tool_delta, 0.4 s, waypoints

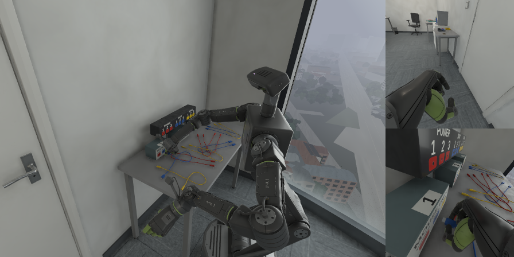R -140 837 1195, -34 91 21, 51 -1 86, 5, tips 18 32 106, 18 60 108, 6 45 64, -10 42 57, -22 41 52. L -141 708 522, -56 77 31, 49 0 87, 11, tips 17 -28 106, 18 -66 108, 6 -43 74, -10 -40 66, -22 -39 60. Base. Camera 1609, 2 46 89, 100 -5 0

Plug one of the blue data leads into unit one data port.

R516501507501500500495t500502499i501495498m500500499r500500500l501499499 L500500500500500500501t500500500i500500500m500500500r500499499l501500499 B500500500
